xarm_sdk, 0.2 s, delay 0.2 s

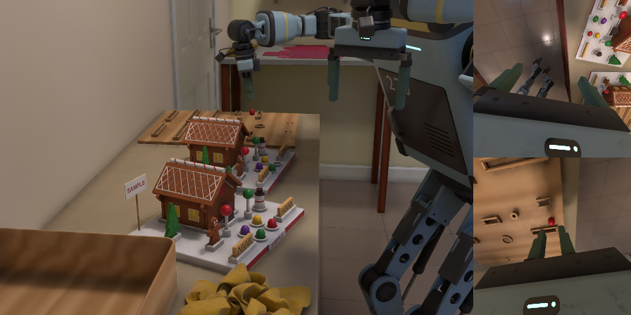R 311 -568 76, -13 5 -99, -39 -92 0, 25. L 401 271 265, 0 0 -100, 64 -77 0, 110. Base. Camera 920 1105 501, -30 -89 -34, -95 32 -1
right.set_servo_cartesian([311.2, -568.0, 76.3, 179.9, 8.0, -22.8])
right.set_gripper_position(196)
left.set_servo_cartesian([401.0, 271.5, 265.0, 179.8, 0.0, 39.7])
left.set_gripper_position(850)
base.move(0.0, 0.0, 0.0)

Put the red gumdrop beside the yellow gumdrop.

right.set_servo_cartesian([311.2, -567.2, 60.5, 179.9, 7.8, -22.9])
left.set_servo_cartesian([400.8, 271.4, 264.9, 179.8, 0.0, 39.7])
